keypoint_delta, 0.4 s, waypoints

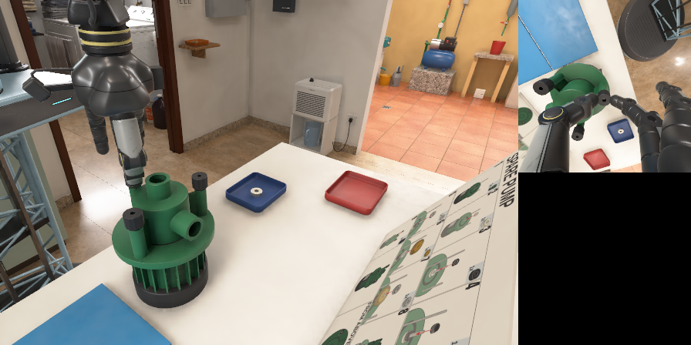R -196 257 444, -2 100 4, -48 -4 87, 19, tips 0 -23 176, 30 95 176, 0 19 178, -30 95 177. Base. Camera 467, 2 51 86, 100 -3 0

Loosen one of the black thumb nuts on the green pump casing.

R501500500497501505503501498t500499500i500500500m500500500r500500500 B500500499
